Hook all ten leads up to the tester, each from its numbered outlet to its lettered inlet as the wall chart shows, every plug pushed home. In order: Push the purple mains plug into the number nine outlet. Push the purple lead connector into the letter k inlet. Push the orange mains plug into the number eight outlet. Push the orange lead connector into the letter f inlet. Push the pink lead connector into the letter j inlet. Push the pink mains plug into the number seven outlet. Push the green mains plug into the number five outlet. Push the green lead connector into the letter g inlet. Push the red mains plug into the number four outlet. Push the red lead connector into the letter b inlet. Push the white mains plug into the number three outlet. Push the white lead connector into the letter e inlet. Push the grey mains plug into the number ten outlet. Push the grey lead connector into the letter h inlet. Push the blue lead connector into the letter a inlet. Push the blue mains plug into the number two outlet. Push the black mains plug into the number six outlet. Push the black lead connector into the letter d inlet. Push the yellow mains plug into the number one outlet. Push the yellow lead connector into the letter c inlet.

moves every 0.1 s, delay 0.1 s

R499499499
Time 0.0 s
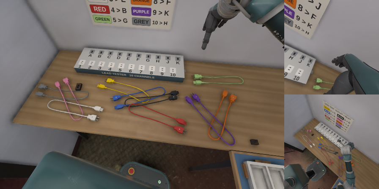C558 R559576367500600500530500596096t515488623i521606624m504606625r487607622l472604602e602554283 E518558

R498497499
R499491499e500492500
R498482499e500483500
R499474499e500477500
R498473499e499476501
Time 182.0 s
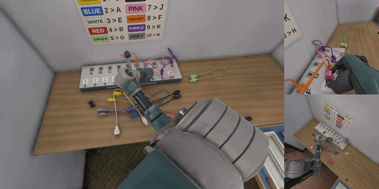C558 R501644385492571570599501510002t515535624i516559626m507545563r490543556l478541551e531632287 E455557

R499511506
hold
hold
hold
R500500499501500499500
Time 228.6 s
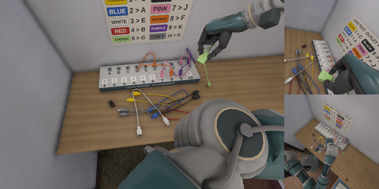C558 R554575345496600494421500561006t518530624i516558625m507545563r490543556l478542550e614559270 E455557

B511533501
B508524501
B505513500
hold
hold
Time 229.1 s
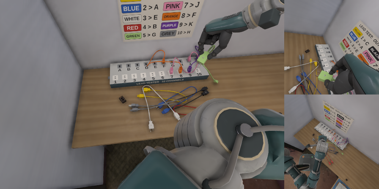C558 R554575345496600494421500561006t518530624i516558625m507545563r490543556l478542550e613559269 E455557

hold
hold
hold
hold
hold
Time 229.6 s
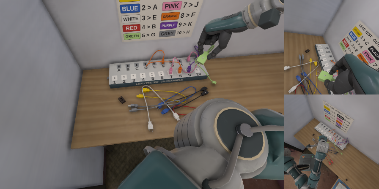C558 R553575345496600494421500561006t518530624i516558625m507545563r490543556l478542550e611559269 E455557

hold
hold
R481500489500489500500
R464502479501479500500
R458507479503479498500
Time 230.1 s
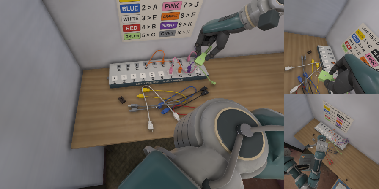C558 R549576342496600494415500553006t518530624i516558625m507545563r490543556l478542550e611559269 E455557

R464513489504487497500t499512496
R475522506507499495500e499501510
R484529522511509494500t499514496i502487495
R488533535513516493500
R489535541514520491500t501516495i503484494e498489522
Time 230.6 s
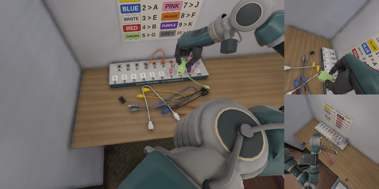C558 R536586344505600506412501547006t517531624i516558625m507545563r490543556l478542550e611559275 E455557

R486536542514522490500t501519494i503482493e494489536
R482536540513522489500t502522492i504479491e489491549
R477535533512522488500t502524491i504477489e481494562
R473534524512523486500t502527490i505474488
R472536512512523485500
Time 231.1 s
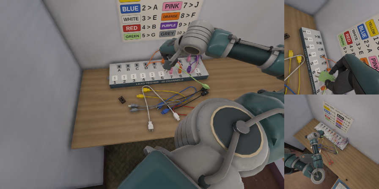C558 R528605363529593521436503577005t517531624i516558625m507545562r490543556l478542550e606554296 E455557

R474539503510523485500
R479541498509523485500
R483542498507521485500
R487539505506518486500
R490534515504515488500
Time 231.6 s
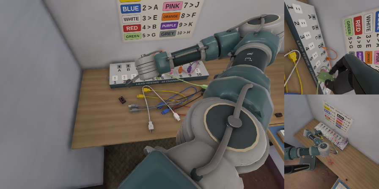C558 R519625365560578518470502595005t517531624i516558625m507545562r490543556l478542550e578553334 E455557

R493527526502511491500
R494520535501507495500
R494514541501504498500
R494512542e482502507
R495513537e483502506
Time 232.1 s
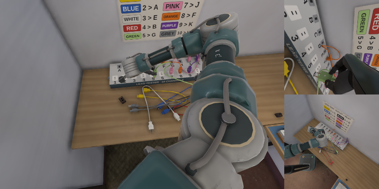C558 R515637381571570510485501599005t517531624i516558625m507545562r490543556l478542550e557558344 E455557

R496514530
R497517521
R498518514
R499512507501500500500
Rt502523491i504477489
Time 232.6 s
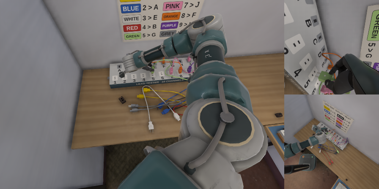C558 R514645394571570510485501599005t517531624i516558625m507545562r490543556l478542550e549561346 E455557

Rt501515495i502485494
Rt501511497i501488496
hold
Ri502488496
R501499499
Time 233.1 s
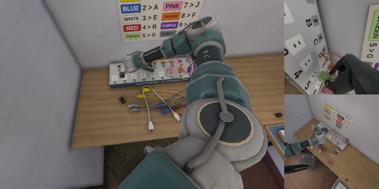C558 R514646394571570511485500599006t517531624i516558625m507545562r490543556l478542550e548561347 E455557

R502498498
hold
hold
hold
R499503499500499494500
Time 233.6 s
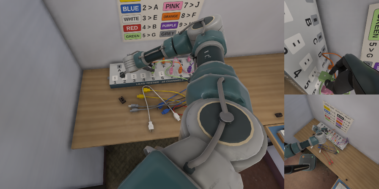C558 R514646394570570511485500599006t517531624i516558625m507545562r490543556l478542550e549561346 E455557

R498506499501498489500
R497505499501498491500
hold
hold
hold
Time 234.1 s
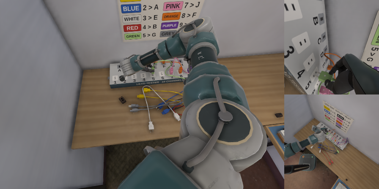C558 R514647395577562513483501598006t517531624i516558625m507545562r490543556l478542550e544563347 E455557

hold
R499500498501500498500
R498501498502501497500
R499502498502501497500
R500501498
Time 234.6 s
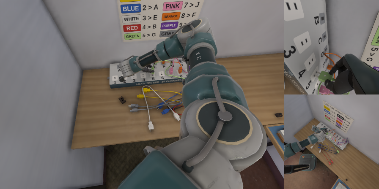C558 R513647394579560513483500599006t517531624i516558625m507545562r490543556l478542550e542564347 E455557

R500502498
R500503498
R500505499
R500505499
Rt502513496i503487495
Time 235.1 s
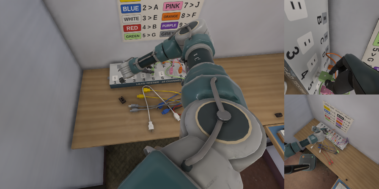C558 R513649395579559514484500599006t516531624i516558625m507545562r490543556l478542550e541565348 E455557

R501502498t503516495i503484494
Rt503519494i503481492
Rt503521492i503478490
Rt504524491i505476489
R502502498499500502500t505531487i506470484
